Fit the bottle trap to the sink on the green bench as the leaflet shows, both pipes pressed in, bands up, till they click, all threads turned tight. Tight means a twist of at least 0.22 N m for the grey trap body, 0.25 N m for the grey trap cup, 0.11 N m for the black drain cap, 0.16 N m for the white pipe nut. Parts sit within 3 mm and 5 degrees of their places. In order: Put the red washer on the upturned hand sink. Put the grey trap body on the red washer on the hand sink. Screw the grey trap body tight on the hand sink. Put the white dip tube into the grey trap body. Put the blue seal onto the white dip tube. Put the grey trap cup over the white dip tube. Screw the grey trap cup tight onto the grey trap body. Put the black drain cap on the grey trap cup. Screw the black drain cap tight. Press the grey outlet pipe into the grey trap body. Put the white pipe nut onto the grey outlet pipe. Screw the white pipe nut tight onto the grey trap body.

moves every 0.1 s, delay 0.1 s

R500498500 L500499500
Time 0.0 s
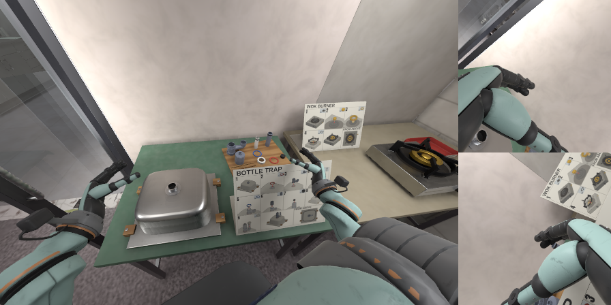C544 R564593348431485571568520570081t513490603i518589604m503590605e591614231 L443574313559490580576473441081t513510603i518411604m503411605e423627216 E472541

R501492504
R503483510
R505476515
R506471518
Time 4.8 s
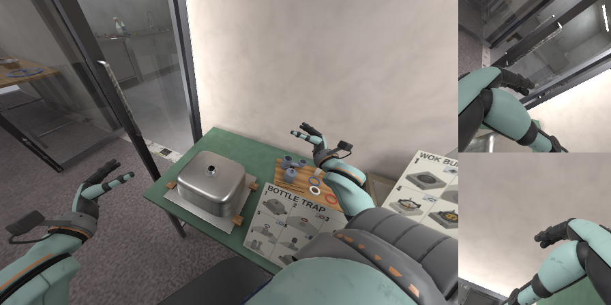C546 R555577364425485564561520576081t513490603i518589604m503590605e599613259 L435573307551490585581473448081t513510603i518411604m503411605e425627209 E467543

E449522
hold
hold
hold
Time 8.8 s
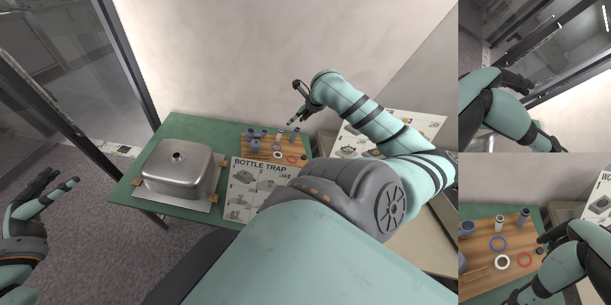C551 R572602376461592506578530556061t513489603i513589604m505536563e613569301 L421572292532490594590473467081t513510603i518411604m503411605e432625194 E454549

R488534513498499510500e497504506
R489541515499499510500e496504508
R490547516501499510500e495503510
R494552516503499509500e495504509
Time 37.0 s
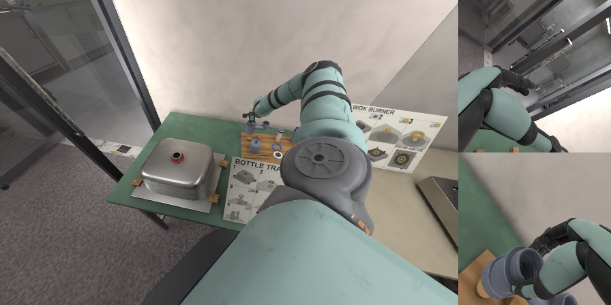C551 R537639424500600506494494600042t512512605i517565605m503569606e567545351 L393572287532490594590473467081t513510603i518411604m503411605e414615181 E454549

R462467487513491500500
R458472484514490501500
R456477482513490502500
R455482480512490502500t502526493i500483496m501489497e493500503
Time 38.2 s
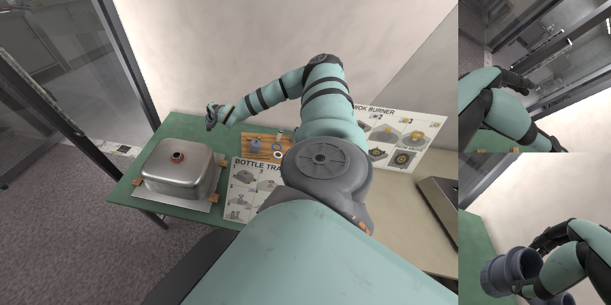C551 R481616397483590540456457579040t512512604i518564605m504565605e559544354 L393572288532490594590473467081t513510603i518411604m503411605e414615181 E454549

R463492465496490497500
R464492463494490496500
R465492462492489494500t503527494i499484497m500490498
R467492462491489492500
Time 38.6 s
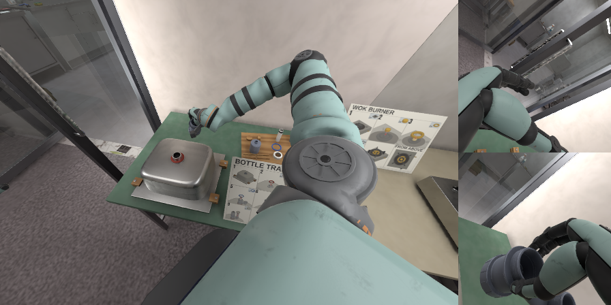C551 R465614382482594530442465574040t512512604i518564605m504565605e549543356 L393572288532490594590473467081t513510603i518411604m503411605e415615181 E454549

R470493461490489491500e470488502
R473495463490489490500e470486501
R477497468491489490500e471488499 Le500498500
R483501473492490490500e474491498 Le498500500
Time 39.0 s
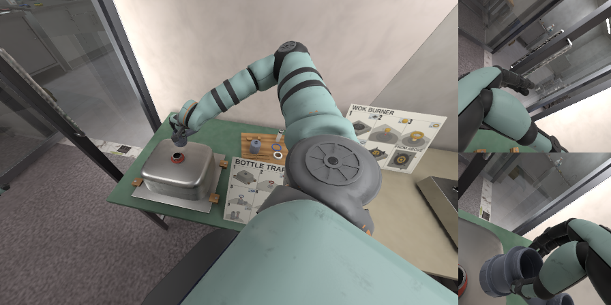C551 R452613365492599514427485567040t513512605i518564605m503565606e536538356 L393572288532490594590473467081t513510603i518411604m503411605e415615181 E454549

R489507481494492492500
R494512490496495495500
R498508496
R501501498499499500500
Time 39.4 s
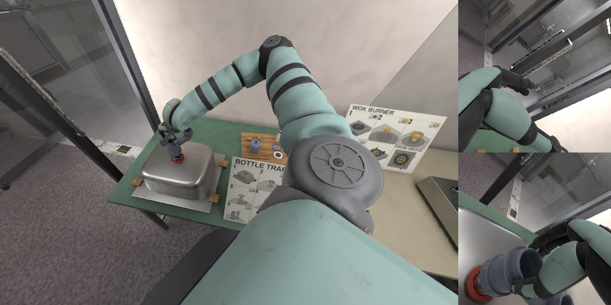C551 R448617358502600506420498560040t513512605i518564605m503565606e531538356 L393572288532490594590473467081t513510603i518411604m503411605e415615181 E454549

hold
R501498499500500500500
hold
Re504514502
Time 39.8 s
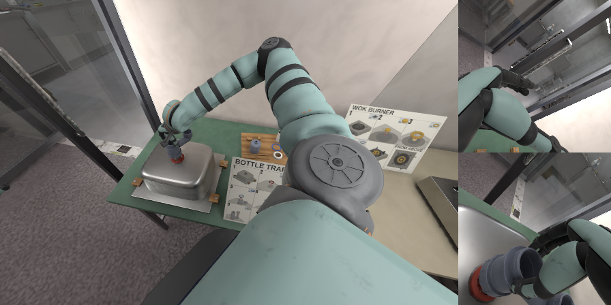C551 R448617358502600505419498559040t513512605i518564605m503565606e530538356 L393572288532490594590473467081t513510603i518411604m503411605e415615181 E454549

Re512526504
Re512532503
Re512533502
Re510536500
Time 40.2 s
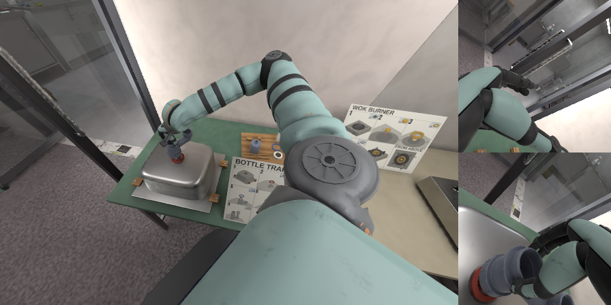C551 R448617358502600505419498559040t513512605i518564605m503565606e536551357 L393572288532490594590473467081t513510603i518411604m503411605e415615181 E454549

Re509537498
Re507537496
Re505539494
Re503538492
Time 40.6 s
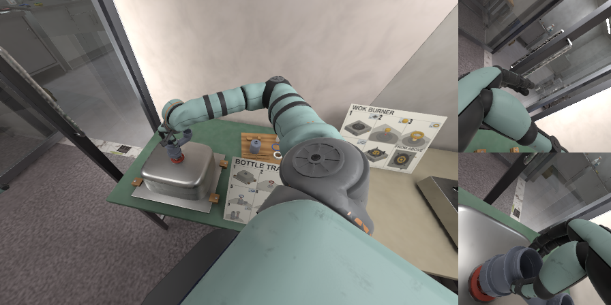C551 R448617358502600505419499559040t513512605i518564605m503565606e539567355 L393572288532490594590473467081t513510603i518411604m503411605e414615181 E454549

hold
hold
Re499504499
hold
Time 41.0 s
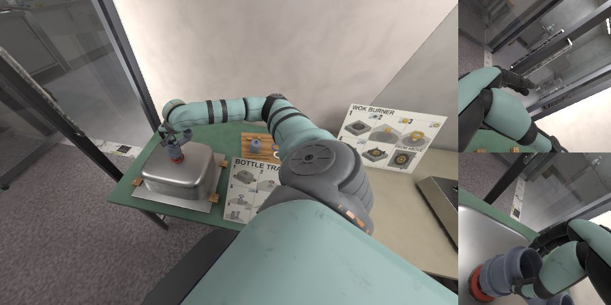C551 R448617358502600505419498559040t513512605i518564605m503565606e540573354 L393572288532490594590473467081t513510603i518411604m503411605e414615181 E454549

hold
R501502500503500499500
R501506500505501498500
R500507499503501498500
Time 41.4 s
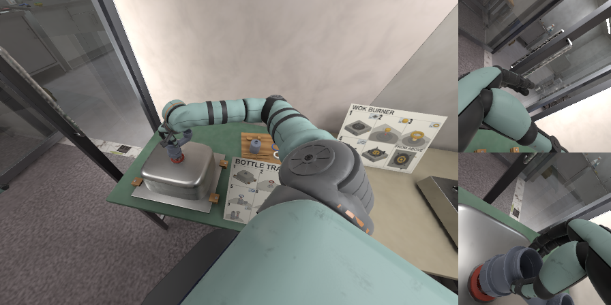C551 R448618358503600508420498559040t513512605i518564605m503565606e539574354 L393572288532490594590473467081t513510603i518411604m503411605e414615181 E454549

R500508498502500498500
R501507499t503527493
R501506500500500500500
R501505499
